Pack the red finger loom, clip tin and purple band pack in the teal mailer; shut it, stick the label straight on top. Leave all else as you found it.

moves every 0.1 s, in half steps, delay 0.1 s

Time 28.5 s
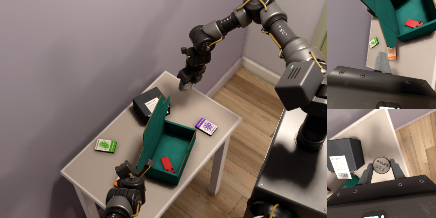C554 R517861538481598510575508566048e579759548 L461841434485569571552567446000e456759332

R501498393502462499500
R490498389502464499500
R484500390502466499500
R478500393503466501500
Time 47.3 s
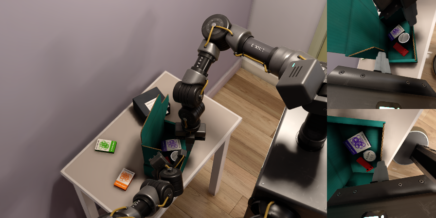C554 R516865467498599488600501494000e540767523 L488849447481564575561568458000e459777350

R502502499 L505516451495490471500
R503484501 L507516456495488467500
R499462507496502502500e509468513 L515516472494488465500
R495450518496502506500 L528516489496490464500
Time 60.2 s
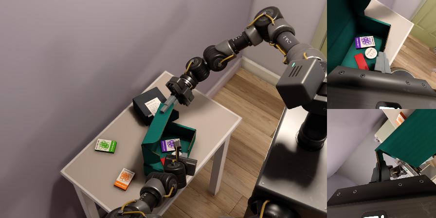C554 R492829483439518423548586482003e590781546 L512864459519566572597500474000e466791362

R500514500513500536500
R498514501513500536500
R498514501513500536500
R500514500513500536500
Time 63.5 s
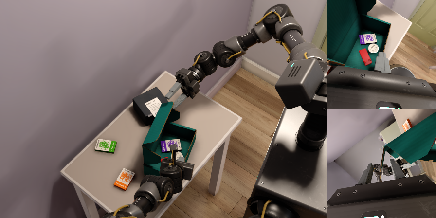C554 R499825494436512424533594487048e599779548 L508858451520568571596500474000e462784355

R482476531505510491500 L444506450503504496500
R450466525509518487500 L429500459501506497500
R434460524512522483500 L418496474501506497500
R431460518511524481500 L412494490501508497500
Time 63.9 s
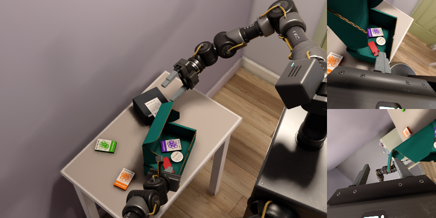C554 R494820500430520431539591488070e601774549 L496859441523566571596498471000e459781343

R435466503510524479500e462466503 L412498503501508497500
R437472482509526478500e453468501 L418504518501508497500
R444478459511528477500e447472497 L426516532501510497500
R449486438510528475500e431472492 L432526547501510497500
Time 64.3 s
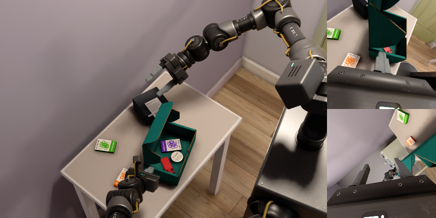C554 R481813499424535446550586486070e594768550 L479859443529565570594496465000e458777341

R456492424510528475500e417476485 L446532549500508496500
R458496411510528475500e395474473 L464530545501506497500
R464498404508528476500 L478522529500504500500
R469500401508526476500 L491510513500502500500
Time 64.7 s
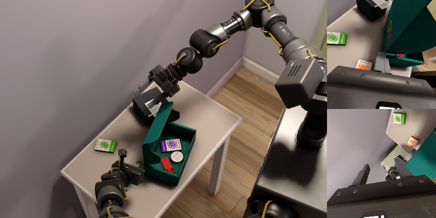C554 R472811484423552463561577481070e578763547 L469865452534564569591494460000e460781353

R475502414507522479500
R484502436505518487500 L499500498
R491502464503512492500
R497500486
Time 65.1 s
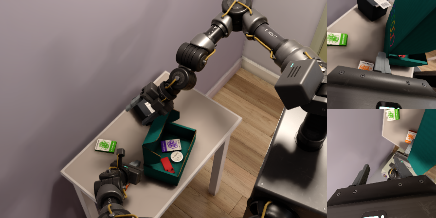C554 R467812467425562477566570475070e556757537 L468865452535564568591494459000e461781356

hold
hold
hold
hold
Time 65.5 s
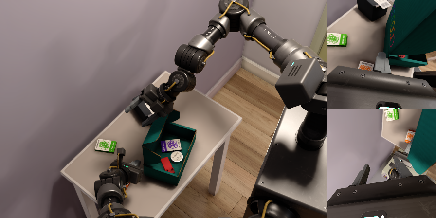C554 R467812467426563478567570474070e553756535 L468865453535564568591494459000e461781356

hold
R502500499
hold
hold
hold
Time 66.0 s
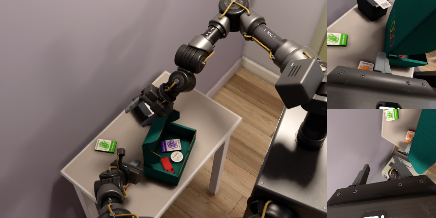C554 R467812467426563478567570474070e553756535 L468865453535564568591494459000e461781356

R513500491503504496500 L509508505
R529504486505506493500e480472486 L519518511499502498500
R544510481505504497500 L524522513
R552518479505502502500 L519520511
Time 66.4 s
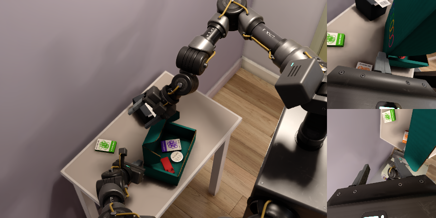C554 R471812465427565481568568474070e551753534 L470868454536564568591493459000e462783357

R556524479504502503500 L512514507
R555526480503502505500
R554532478
R550536480502500504500
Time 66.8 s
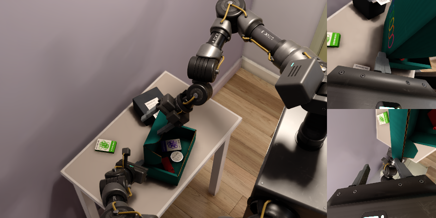C554 R482817461425564483566571475070e550756533 L472870455536564568591493459000e463785359

R548544481500498500500
R545548482498498496500e513548503
R541552484496500493500e511546499
R538556486496500491500e513544500
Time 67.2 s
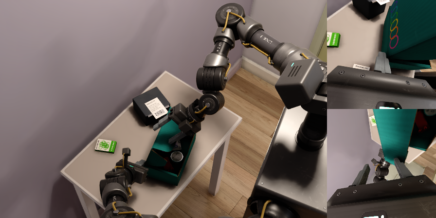C554 R492826457425564483566571475070e552765534 L473870455536564568591493459000e463785359

R531560487495500485500e508540498
R524564490492500479493e502526495
R514566493489500474500e499520494
R507566496489500474485e500518496
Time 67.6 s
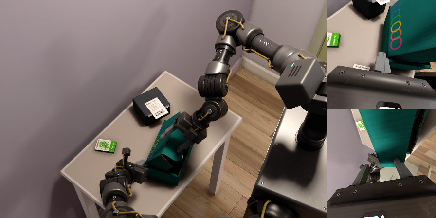C554 R498838455433571480574561472070e553772533 L473870455536564568591493459000e463785359

R502560499494500483500
R500554500498500492495
R502550499 L500500500
R504548498
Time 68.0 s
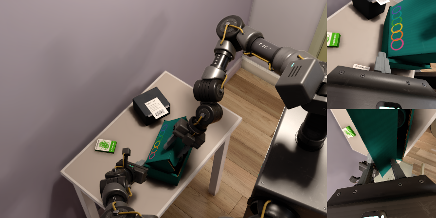C554 R499849454441578476580551469050e555778533 L473870455536564568591493459000e463785359

R507542496499500498500
R507536496496500493500
R507526496494500483500
R505520497492500475500
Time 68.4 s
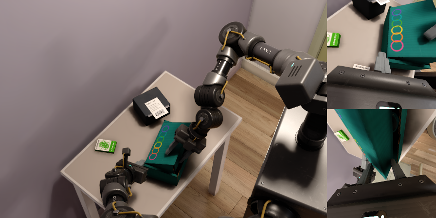C554 R501858453445579475582547469050e558785532 L472870455536564568591493459000e463785359

R502512499493500477500
R500510500493500481500
hold
R496504502
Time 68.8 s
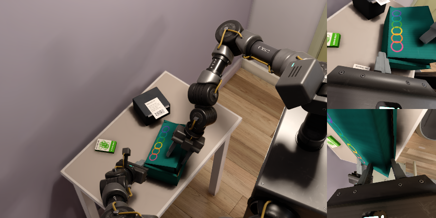C554 R502859453456585470588534467051e554782531 L472870455536564568591493459000e463785359

R496504502501502497500
hold
hold
hold
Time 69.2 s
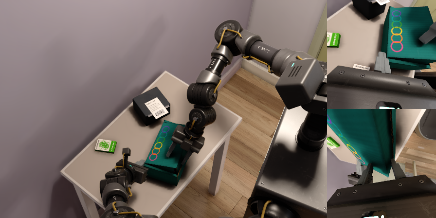C554 R502860453457585471588533466051e553781530 L472870455536564568591493459000e463785359

hold
R504508498503502496516e484492490
R511514495505504493523e474492484
R519526493507504492500
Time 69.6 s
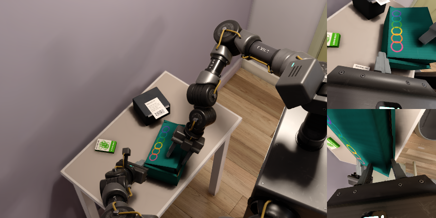C554 R503860453457586472588533466051e552781530 L472870455536564568591493459000e463785359

R518536491 L499498498
R511536495 L493486495
R505530497 L487472491
R502516499 L488458493500502500500
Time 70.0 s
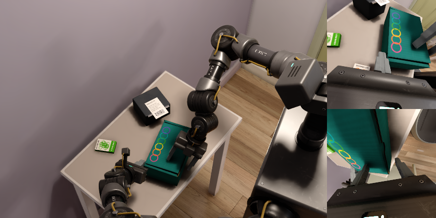C554 R505867451459588475588531465074e551784527 L472868455536564568591493459000e463784359

L496450497498502501500
L521450516497504504500
L544452534496506504500
L557454543494508505500
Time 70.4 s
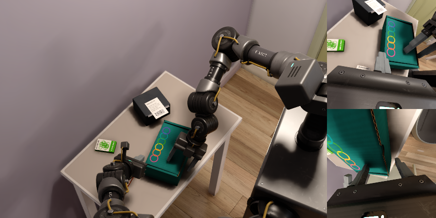C554 R506868451459588475588531465074e551786527 L473859456536566566590494457000e460777357

L558454541495508507500
L548462530496506506500
L534474519497504504500
L518488509
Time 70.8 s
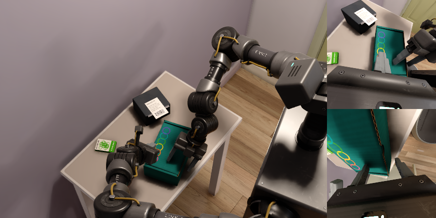C554 R506868451459588475588531465074e551786527 L484850463536569562588496453000e460770364

L506496504498502501500
hold
hold
hold
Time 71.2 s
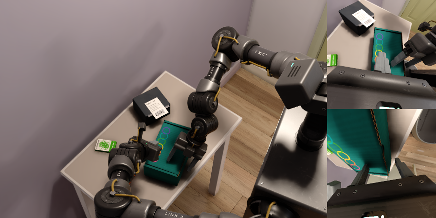C554 R506868451459588475588531465074e551786527 L485849464537570561588496452000e460769366

R505482497
R510464497500500500460
R509446505502500504460
R509446513504502509460
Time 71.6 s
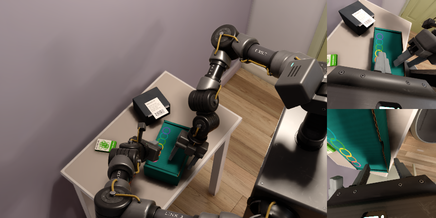C554 R507863451459588475588532465061e551784527 L485850464537570561588496452000e460769366

R499460534504502518472
R493482553506504526500 L500500500
R487496569509504531500
R488500575512506534500e622550544
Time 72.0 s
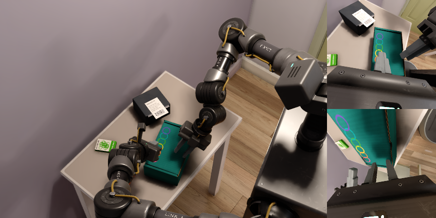C554 R506857459447582479582545465026e558781533 L485849464537570561588496452000e460769366

R490498583513508536500e631548536
R491494587513508536500
R492488593516508537500
R493486595518508536500
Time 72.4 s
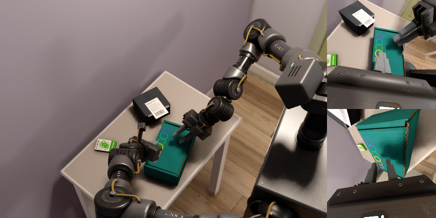C554 R504856475428569489568565467026e582790541 L485849464537570561588496452000e460769366

R495490594518510536500
R493494586515512535500
R492504575517512534500
R490512565517512534500
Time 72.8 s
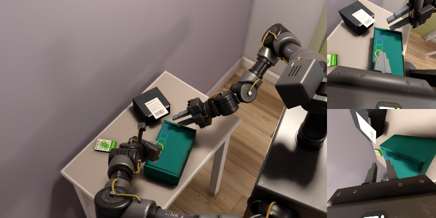C554 R503855491416553500551581470026e600797541 L485849464537570561588496452000e460769366

R489522555517514534500e510556466
R489528546517514534500e498562459
R489534537519514533500e490568452
R489536528517514530500
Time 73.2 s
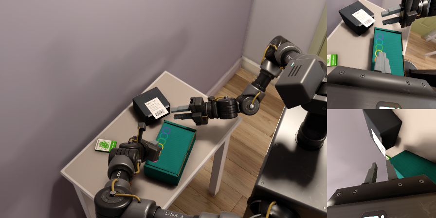C554 R501859504406530514526594478026e604806535 L485849464537570561588496452000e460769366

R489530519511512523500
R492522511508508516500
R496512504504504509500
hold
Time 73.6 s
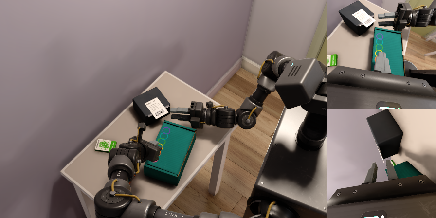C554 R499865508404514522511598485026e601817527 L485849464537570561588496452000e460769366

hold
hold
R489502501
R478504504
R470504508500502500500
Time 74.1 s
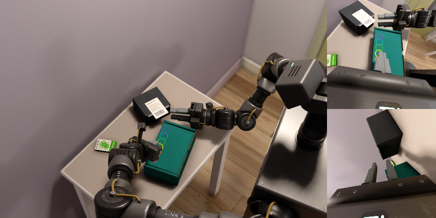C554 R499865508404514523510598485026e601818525 L485849464537570561588496452000e460769366

R468504507
R470504506
R474504506
R484504503
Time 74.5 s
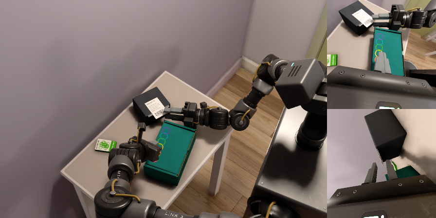C554 R492866510404513523510598485026e597819524 L485849464537570561588496452000e460769366

hold
hold
R498502501503502501493
hold
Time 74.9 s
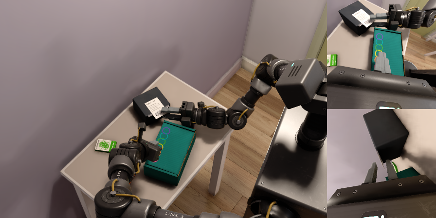C554 R491866510404514523510598484026e596819524 L485850464537570561588496452000e460769366

hold
R500502500500500500493
hold
R500502500503500501496
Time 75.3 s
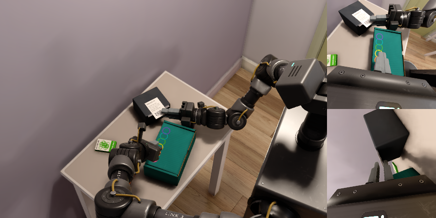C554 R491866510404514523510598484012e595819524 L485849464537570561588496452000e460769366

hold
R500502500500502500497
R500502500500502500500
hold
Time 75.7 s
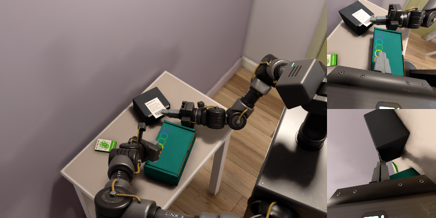C554 R490866510404513523510598484000e595819524 L485849464537570561588496452000e460769366

hold
hold
R500486500
R501468497
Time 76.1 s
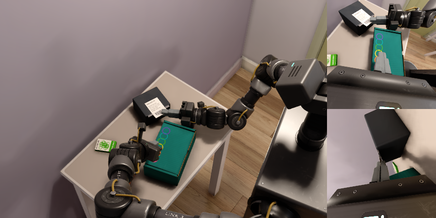C554 R490866510404513524509598485000e595819524 L485849464537570561588496452000e460769366

R505448493500496500500
R510444484500488500500e511460537
R521450470501478497500
R530464452501470497500
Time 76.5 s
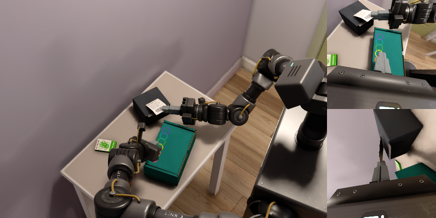C554 R491857509403514520511598485000e597814529 L485849464537570561588496452000e460769366

R538470432501462497500
R542472417500460500500
R541480402500458500500
R540492391499458503500e502490508
